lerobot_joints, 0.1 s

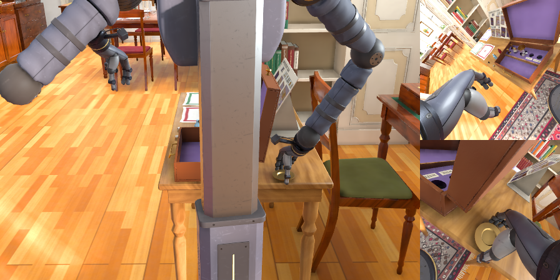R joints 25 49 -104 81 -45 -38 141, 318 -275 15, 3 15 -99, 100 0 3, 85, tips 15 -3 125, 21 96 126, 4 98 125, -13 98 122, -28 98 106. L joints -27 46 16 143 53 -73 -1, 331 268 377, 0 0 -100, -86 51 0, 52, tips 15 -13 125, 23 -81 126, 6 -80 125, -10 -40 66, -22 -39 59. Torso joints 941. Base. Camera -1038 172 742, 91 -13 -39, -14 -99 -2
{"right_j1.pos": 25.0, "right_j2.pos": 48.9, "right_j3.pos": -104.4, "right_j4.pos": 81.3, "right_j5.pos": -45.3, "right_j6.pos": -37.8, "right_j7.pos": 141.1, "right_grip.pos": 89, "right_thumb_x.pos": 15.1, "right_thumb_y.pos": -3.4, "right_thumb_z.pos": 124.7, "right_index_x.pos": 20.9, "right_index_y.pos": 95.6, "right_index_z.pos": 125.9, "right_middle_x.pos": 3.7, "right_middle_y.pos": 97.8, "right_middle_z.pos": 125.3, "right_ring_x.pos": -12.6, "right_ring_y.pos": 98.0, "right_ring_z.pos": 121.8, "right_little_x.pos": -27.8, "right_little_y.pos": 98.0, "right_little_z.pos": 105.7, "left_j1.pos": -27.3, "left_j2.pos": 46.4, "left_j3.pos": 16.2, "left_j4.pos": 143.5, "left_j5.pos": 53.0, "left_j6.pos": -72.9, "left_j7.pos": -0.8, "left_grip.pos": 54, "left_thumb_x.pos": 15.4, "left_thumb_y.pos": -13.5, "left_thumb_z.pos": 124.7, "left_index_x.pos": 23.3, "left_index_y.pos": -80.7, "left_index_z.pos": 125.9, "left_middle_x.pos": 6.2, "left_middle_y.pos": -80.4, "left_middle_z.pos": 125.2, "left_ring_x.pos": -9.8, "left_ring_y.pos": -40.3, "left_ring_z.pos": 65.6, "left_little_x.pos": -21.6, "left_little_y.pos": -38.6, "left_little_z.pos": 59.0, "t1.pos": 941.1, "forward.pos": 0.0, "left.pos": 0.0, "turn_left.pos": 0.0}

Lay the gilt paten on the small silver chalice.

{"right_j1.pos": 25.0, "right_j2.pos": 48.9, "right_j3.pos": -104.4, "right_j4.pos": 81.2, "right_j5.pos": -45.2, "right_j6.pos": -37.7, "right_j7.pos": 141.0, "right_grip.pos": 74, "right_thumb_x.pos": 15.0, "right_thumb_y.pos": 3.5, "right_thumb_z.pos": 124.5, "right_index_x.pos": 20.9, "right_index_y.pos": 91.5, "right_index_z.pos": 125.8, "right_middle_x.pos": 3.7, "right_middle_y.pos": 91.3, "right_middle_z.pos": 125.3, "right_ring_x.pos": -12.6, "right_ring_y.pos": 90.4, "right_ring_z.pos": 121.7, "right_little_x.pos": -27.7, "right_little_y.pos": 91.1, "right_little_z.pos": 108.3, "left_j1.pos": -27.3, "left_j2.pos": 46.4, "left_j3.pos": 16.2, "left_j4.pos": 143.5, "left_j5.pos": 53.0, "left_j6.pos": -72.9, "left_j7.pos": -0.8, "left_grip.pos": 54, "left_thumb_x.pos": 15.4, "left_thumb_y.pos": -13.6, "left_thumb_z.pos": 124.7, "left_index_x.pos": 23.2, "left_index_y.pos": -80.7, "left_index_z.pos": 125.9, "left_middle_x.pos": 6.3, "left_middle_y.pos": -80.7, "left_middle_z.pos": 125.1, "left_ring_x.pos": -9.8, "left_ring_y.pos": -40.3, "left_ring_z.pos": 65.6, "left_little_x.pos": -21.4, "left_little_y.pos": -38.6, "left_little_z.pos": 59.1, "t1.pos": 941.1, "forward.pos": 0.0, "left.pos": 0.0, "turn_left.pos": 0.0}
